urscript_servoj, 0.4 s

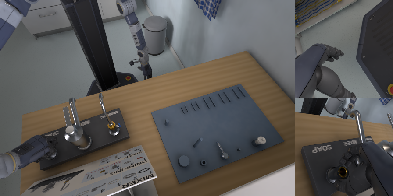R joints 47 73 -78 26 97 -108 -136, 480 -427 882, -1 1 -100, -46 89 1, 36, tips 14 21 125, 23 72 125, 6 72 125, -10 40 66, -21 39 59. L joints -12 -19 14 38 23 -12 -24, 82 239 436, -49 0 -87, -87 0 49, 96, tips 15 12 123, 21 -106 124, 4 -106 125, -13 -107 122, -28 -104 102. Torso joints 605. Base. Camera 803 -199 1505, -42 28 -86, 57 82 0
servoj([0.8191, 1.2794, -1.3667, 0.4548, 1.6987, -1.8854, -2.3817]) # right
rq_move(160) # right
set_thumb([0.014, 0.021, 0.125]) # right
set_index([0.023, 0.072, 0.125]) # right
set_middle([0.006, 0.072, 0.125]) # right
set_ring([-0.010, 0.040, 0.066]) # right
set_little([-0.021, 0.039, 0.059]) # right
servoj([-0.2012, -0.3295, 0.2502, 0.6550, 0.4079, -0.2132, -0.4249]) # left
rq_move(0) # left
set_thumb([0.015, 0.012, 0.123]) # left
set_index([0.021, -0.106, 0.124]) # left
set_middle([0.004, -0.106, 0.125]) # left
set_ring([-0.013, -0.107, 0.122]) # left
set_little([-0.028, -0.104, 0.102]) # left
set_torso([0.605])
set_base([0.000, 0.000, 0.0000])

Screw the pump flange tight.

servoj([0.8175, 1.2791, -1.3678, 0.4538, 1.6966, -1.8829, -2.3786]) # right
rq_move(177) # right
set_thumb([0.014, 0.026, 0.125]) # right
set_index([0.023, 0.068, 0.125]) # right
set_middle([0.006, 0.067, 0.125]) # right
set_little([-0.021, 0.039, 0.060]) # right
set_base([0.000, 0.000, 0.0002])
